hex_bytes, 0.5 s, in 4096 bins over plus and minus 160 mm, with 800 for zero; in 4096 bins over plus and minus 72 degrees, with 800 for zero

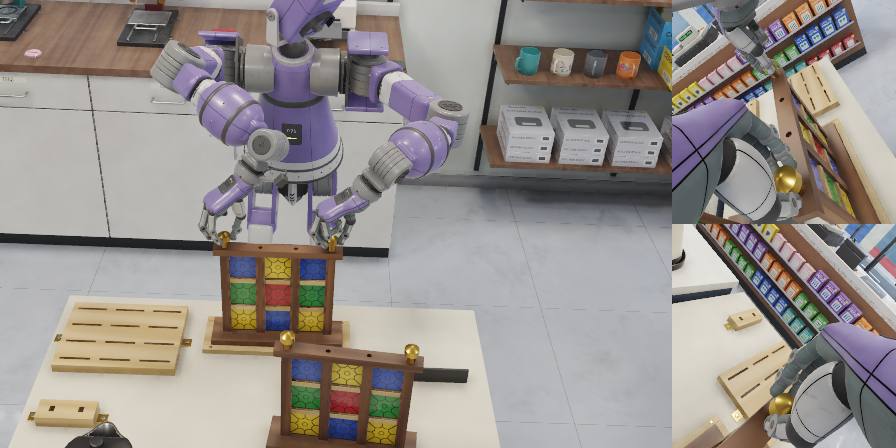R -189 1070 1440, 0 100 0, -92 0 -40, 18, tips 16 30 124, 24 62 125, 5 66 125, -10 43 56. L 41 1072 1444, -1 100 -1, 99 2 17, 20, tips 14 -30 124, 24 -65 126, 6 -64 125, -11 -43 56. Base. Camera 1367, 3 58 81, 100 -5 0

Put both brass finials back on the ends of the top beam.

800800800800800800BFA8006E885780F86A8157FA8C08418008008008008008007F57FC800BA47D390D84A81174282F800773824800800800800800800
